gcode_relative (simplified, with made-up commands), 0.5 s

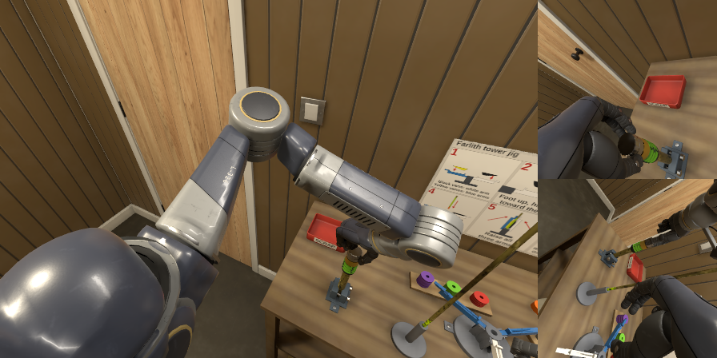R 423 -236 242, 39 -3 -92, 8 100 0, 43, tips 15 18 124, 23 76 125, 6 76 125, -10 40 66, -22 39 60. L 477 79 217, 0 0 -100, -55 -84 0, 27, tips 16 -25 124, 24 -67 125, 6 -68 125, -10 -43 55, -22 -42 51. Base. Camera 104 50 692, 62 47 -63, 60 -80 0

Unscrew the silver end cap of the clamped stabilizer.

T1 G91 G1 X-0.1 Y0.6 Z0.2 A0.0 B0.0 C0.0 S43.3
T2 G91 G1 X-0.4 Y0.5 Z-0.5 A-0.4 B-0.1 C-55.1 S37.4
T2 M100 (thumb) -0.1 5.0 0.3
T2 M100 (index) 0.0 -5.4 0.2
T2 M100 (middle) -0.1 -3.5 0.2
T2 M100 (ring) 0.1 2.3 6.1
T2 M100 (little) -0.5 1.7 3.4
